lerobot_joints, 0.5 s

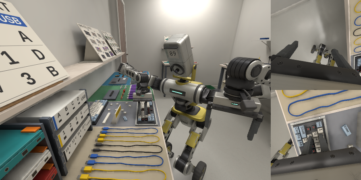R joints 125 35 -102 114 -69 75 33, 387 -68 849, 17 16 -97, 69 -72 0, 22. L joints 150 55 -126 90 -58 106 -140, 400 340 954, 0 0 -100, 19 -98 0, 110. Torso joints 164. Base. Camera 865 384 1239, -64 -68 -35, -72 69 -4
{"right_j1.pos": 124.6, "right_j2.pos": 34.8, "right_j3.pos": -102.0, "right_j4.pos": 114.3, "right_j5.pos": -68.6, "right_j6.pos": 75.1, "right_j7.pos": 33.3, "right_grip.pos": 20, "left_j1.pos": 150.3, "left_j2.pos": 54.8, "left_j3.pos": -126.4, "left_j4.pos": 89.6, "left_j5.pos": -58.4, "left_j6.pos": 106.3, "left_j7.pos": -140.2, "left_grip.pos": 100, "t1.pos": 163.6, "forward.pos": 0.0, "left.pos": 0.0, "turn_left.pos": 0.0}

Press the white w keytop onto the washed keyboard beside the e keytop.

{"right_j1.pos": 125.0, "right_j2.pos": 34.7, "right_j3.pos": -101.4, "right_j4.pos": 113.7, "right_j5.pos": -67.9, "right_j6.pos": 75.9, "right_j7.pos": 32.9, "right_grip.pos": 0, "left_j1.pos": 150.2, "left_j2.pos": 54.8, "left_j3.pos": -126.4, "left_j4.pos": 89.6, "left_j5.pos": -58.4, "left_j6.pos": 106.3, "left_j7.pos": -140.2, "left_grip.pos": 100, "t1.pos": 163.7, "forward.pos": 0.0, "left.pos": 0.0, "turn_left.pos": 0.0}
